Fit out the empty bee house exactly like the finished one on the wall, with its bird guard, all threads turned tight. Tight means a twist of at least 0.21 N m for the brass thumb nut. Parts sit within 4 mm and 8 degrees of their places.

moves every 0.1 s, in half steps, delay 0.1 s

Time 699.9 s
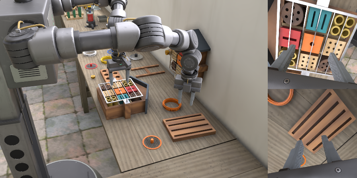C533 R558662475500600500595500469040e512568440 L482662519499600500406499466072e480566573

hold
R500490500e500492500 L500492500e501486498
R500476500e500478500 L500478500e501472498
R498462499e500462500 L500462500e500458500
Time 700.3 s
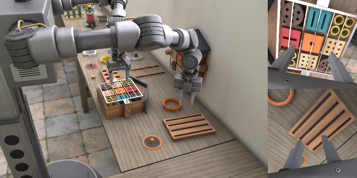C533 R559659475500600500595500469040e512566440 L483659519499600500406499466072e480563573

R498450499e500452500 L498450499e500452500
R498442499e500446500 L498442499e499446502
R500444500e500446500 L498444499e499446502
R500450500e500450500 L500450500e499450502
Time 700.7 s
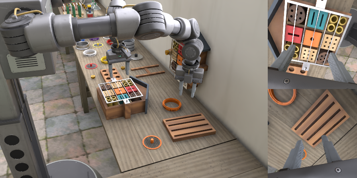C533 R558648475500600500595500469040e512555440 L482648519500600500406500466072e480552573

R500454500e500454500 L500454500e500454500
R500456500e500458500 L500456500e500456500
R498460499e500460500 L500458500e500458500
R498468499e499464502 L498468499e502464501
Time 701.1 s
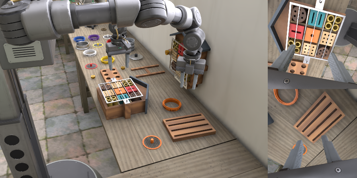C533 R558638475500600500595500469040e512545440 L482638519500600500406500466072e480542573

R500482500e502478501 L498484499
hold
hold
L502498501
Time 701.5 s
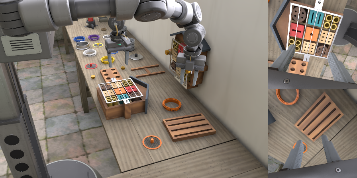C533 R558636475500600500595500469040e512543440 L482636519499600500406499466072e480540573

hold
hold
L498502514500504500500
L500508535500508500497
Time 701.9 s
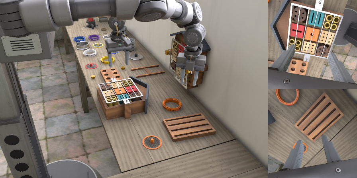C533 R558636475500600500595500469040e512543440 L482636520500600500406500467072e480539574

L500518563500512500500
L500526590500518500500
L501530607498520499497
L499530608498522499500
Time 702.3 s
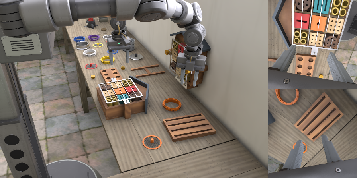C533 R559636475500600500595500469040e512542440 L483641537500600500402499479066e475543590

L499530608501522498497e455510587
L499528608501522498500e450508581
L501528609500522500497e447508580
L501528607500522500500
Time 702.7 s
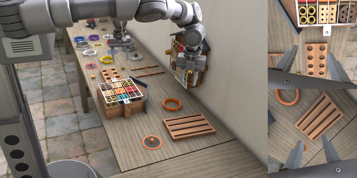C533 R559636475500600500595500469040e512543440 L482648560500600499400500495060e464545609

L501532609500522500497
L500532611501522498500e438526567
L500530611501522498497e437526563
Re500502500 L499530608502522501500e443520552
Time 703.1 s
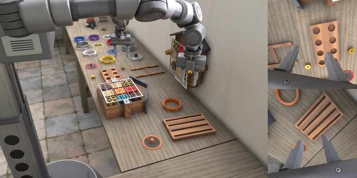C533 R559636475500600500595500469040e512543440 L483655584500600499401500511054e451549623

Re500500500 L499528608502522501497e442526545
L501530609501522498500e446528540
L499532606501522498497
L499534606501522498500
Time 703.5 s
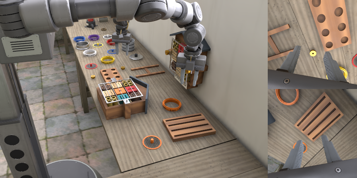C533 R558636475500600500595500469040e512543440 L482661607500600500404500527048e440554631

L502546584500518500500
L501570552502510501500
L502586521502506499500
L501590502501502498500
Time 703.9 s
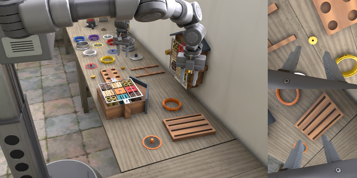C533 R558636475500600500595500469040e512543440 L483675620500600500407500536048e439563631

L501578498500500500497
L501560498500500500497
L501536498501500498500
L499514498
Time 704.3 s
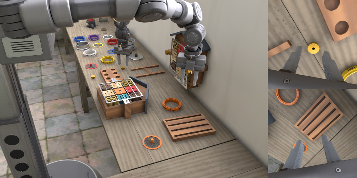C533 R559636475500600500595500469040e512543440 L483689620500600500407500536045e442572627

R498500499 L499502498
hold
hold
hold
L500500500500500500493
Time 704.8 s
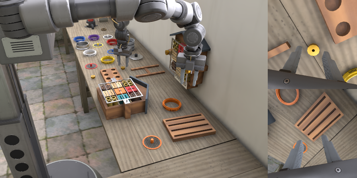C533 R558636475500600500595500469040e512543440 L483689620500600500407501536045e442573627

L500504500500498500500
L498510499500496500500
L498512499
L498512499500498500500
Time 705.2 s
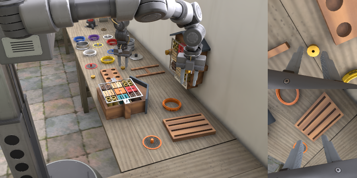C533 R558636475500600500595500469040e512543440 L482691620500600500406501534038e442574626

L500510500500498500500
L500510500
L500510500
L498512499
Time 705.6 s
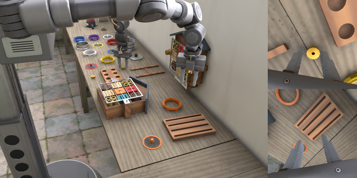C533 R558636475500600500595500469040e512543440 L482693620500600500406501534038e442576626

L498510501
L500506500
L500502500
hold
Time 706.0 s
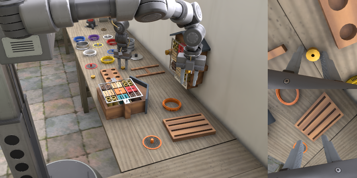C533 R558636475500600500595500469040e512543440 L482695620500600500406500533038e442577625

hold
L500500500500500500462
hold
hold
hold
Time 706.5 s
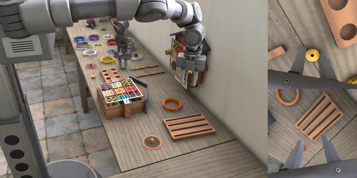C533 R558636475500600500595500469040e512543440 L482695620500600500406500533026e442577625

L500494500
L500476500
L500452500
L498424499
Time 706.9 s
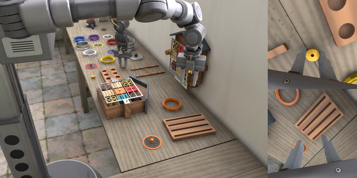C533 R558636475500600500595500469040e512543440 L482690620501600500406501534026e441573627

L499404498
L502392494e486426525
L501396484499502502500
L504420453499510502500
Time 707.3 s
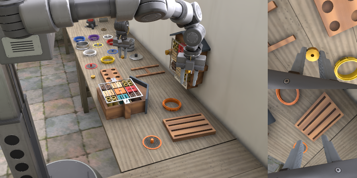C533 R558636475500600500595500469040e512543440 L482668619501600500406501534026e437559633

L507450421499516502500
L510474398500520500500
L510492392500520500500
L508500390500522500500e559504455
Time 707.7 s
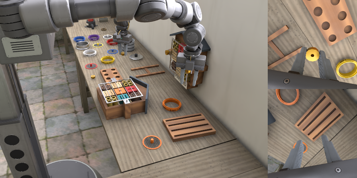C533 R558636475500600500595500469040e512543440 L484661599501600500411501546026e444556629

L508502390499522502500e564502448
L508500392500522500500
L508500392500522500500
L508500392500522500500
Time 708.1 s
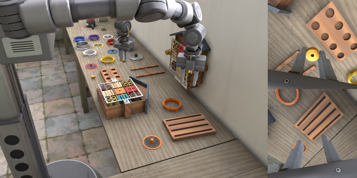C533 R558636475500600500595500469040e512543440 L486662576500600500420500560026e457557617

L508500392500520500500
L508498392500520500500e557506423
L508498390499522502500e555506416
L510498390500522500500e552504409
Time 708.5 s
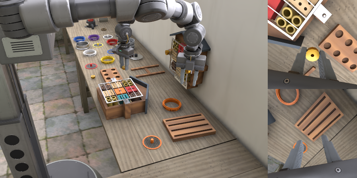C533 R558636475500600500595500469040e512543440 L488661552500600500431500572026e469559600

L508500392498522499500e544508411
L510500392498522499500e538508409
L510498392500520500500e534508402
L507500393500520500500e530504400
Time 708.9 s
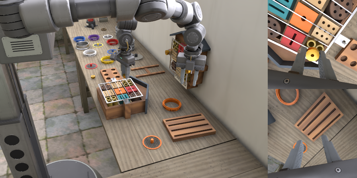C533 R558636475500600500595500469040e512543440 L490662529500600500443500582026e478561580

L508500392500522500500
L508500392500522500500
L508498392500522500500
L507500393499520498500
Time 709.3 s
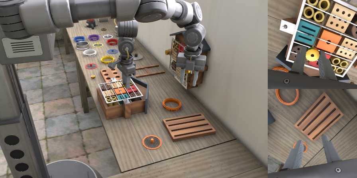C533 R558636475500600500595500469040e512543440 L492662506499600500457499590026e482562557

L507506406499518498500
L504518437500512500500
L502528471500506500500
L500520494
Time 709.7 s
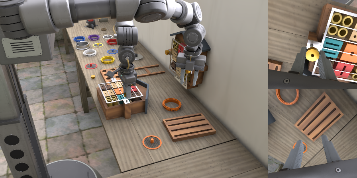C533 R558636475500600500595500469040e512543440 L492665491500600501466499594026e481565543

hold
hold
L500500500
hold
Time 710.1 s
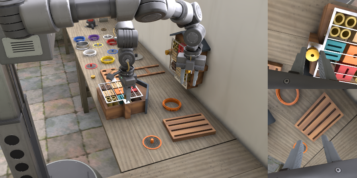C533 R558636475500600500595500469040e512543440 L493666492500600500466500594026e481566543

hold
L500502500
L500506500
L500508500
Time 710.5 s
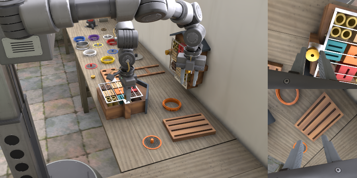C533 R558636475500600500595500469040e512543440 L493667491500600500466500594026e481567542

L498508499
L498512501
L500500500
hold
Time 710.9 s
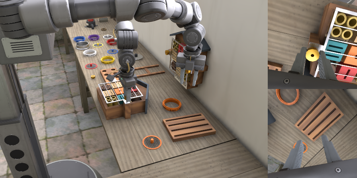C533 R558636475500600500595500469040e512543440 L493667491500600500466500594026e481567542

hold
hold
hold
hold
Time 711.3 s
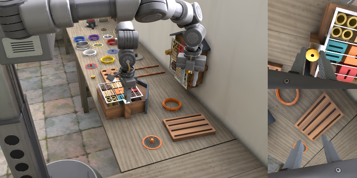C533 R558636475500600500595500469040e512543440 L493667491500600500466500594026e481567542

L498500501
hold
L500502500
L500502500
hold
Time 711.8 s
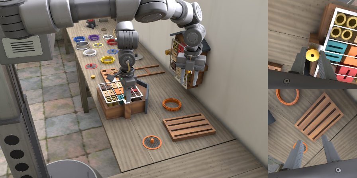C533 R558636475500600500595500469040e512543440 L493667491500600500466500594026e481567542

L500502500
L500502500
L500502500
L500502500
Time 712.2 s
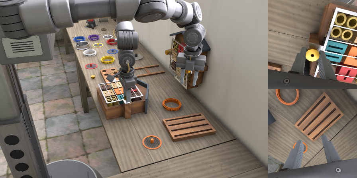C533 R558636475500600500595500469040e512543440 L493668491500600500466500594026e481567542

L500502500
L500502500
L500502500
L500502500
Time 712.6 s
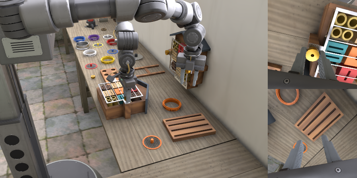C533 R558636475500600500595500469040e512543440 L493668491500600500466500594026e481568542

L500502500
L500502500
L500502500
hold
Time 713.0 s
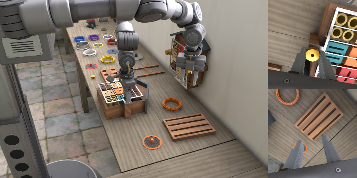C533 R558636475500600500595500469040e512543440 L493669491500600500466500594026e481568542

L500502500
hold
L500502500
L500502500
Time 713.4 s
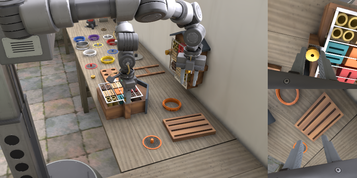C533 R558636475500600500595500469040e512543440 L493669491500600500466500594026e481569542

L501502498
L501504498
hold
hold
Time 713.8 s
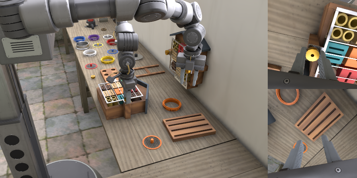C533 R558636475500600500595500469040e512543440 L492670492500600500466500594026e481569542

L500502500
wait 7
L501502498
L499502498
L498502499
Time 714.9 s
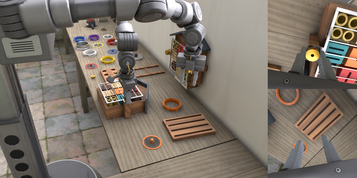C533 R558636475500600500595500469040e512543440 L492670492500600500466500594026e481569542

L498502501
hold
hold
L499504502
L501502504
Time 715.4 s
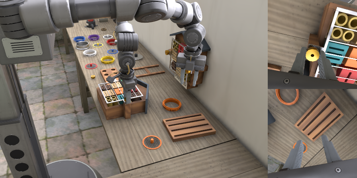C533 R558636475500600500595500469040e512543440 L492670492500600500466500594026e481569542

L501502502
hold
L504504501
hold
L504502499
L503502497
